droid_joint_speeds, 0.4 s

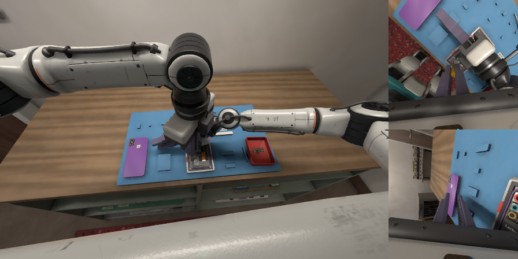R joints 63 37 -94 101 -61 21 -152, 417 81 55, 5 90 -44, -2 -44 -90, 20. L joints 90 9 -87 106 91 -93 149, 341 -30 132, 0 0 -100, 79 -61 0, 10. Torso joints 409. Base. Head -8 54. Camera 142 -10 507, 58 -8 -81, -13 -99 0

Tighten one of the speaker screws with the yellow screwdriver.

[0.00, 0.00, 0.00, 0.00, 0.00, 0.00, 0.00, 0.84, -0.02, 0.01, 0.02, -0.01, -0.02, -0.01, -2.23, 1.00, 0.000, 0.000, 0.000, 0.000, 0.00, 0.00]
